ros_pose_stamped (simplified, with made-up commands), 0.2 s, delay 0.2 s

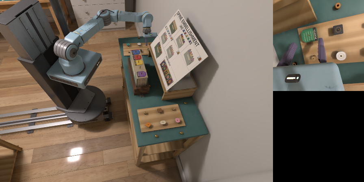R 519 374 860, 26 -59 -76, -92 -40 0, 64. Base. Camera 708 -609 1670, -14 54 -83, 95 30 4
pose: {position: {x: 0.5191, y: 0.3735, z: 0.8597}, orientation: {x: 0.785, y: -0.515, z: 0.289, w: 0.187}}
gripper: {position: 0.0639}
base: {forward: 0.0000, left: 0.0000, turn_left: 0.000}

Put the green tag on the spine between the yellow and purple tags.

pose: {position: {x: 0.5301, y: 0.3518, z: 0.8406}, orientation: {x: 0.785, y: -0.515, z: 0.288, w: 0.188}}
base: {forward: 0.0000, left: 0.0001, turn_left: 0.000}
